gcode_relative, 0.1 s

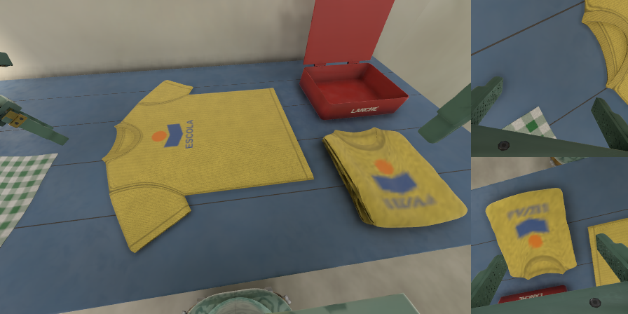R 349 -306 215, 0 0 -100, 0 100 0, 110. L 579 396 50, 6 -35 -94, -62 -75 24, 110. Base. Head -7 54. Camera 241 -9 352, 58 -7 -81, -12 -99 0

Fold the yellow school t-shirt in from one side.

T2 G91 G1 X14.2 Y-18.4 Z1.8 A1.8 B-0.5 C-6.4 S110.0
